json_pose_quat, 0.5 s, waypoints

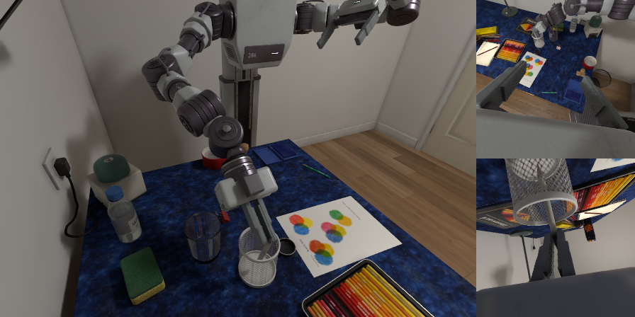R 800 -347 873, 81 5 -58, -6 100 0, 8. L 480 31 1152, 28 -74 -61, -96 -20 -20, 104. Camera 1013 -504 1242, -76 33 -56, 40 92 0
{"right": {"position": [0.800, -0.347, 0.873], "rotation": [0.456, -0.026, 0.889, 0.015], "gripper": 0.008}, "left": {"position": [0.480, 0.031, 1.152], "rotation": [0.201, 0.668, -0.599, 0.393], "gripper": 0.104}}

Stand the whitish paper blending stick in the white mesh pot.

{"right": {"position": [0.799, -0.347, 0.857], "rotation": [0.455, -0.026, 0.890, 0.015], "gripper": 0.020}}
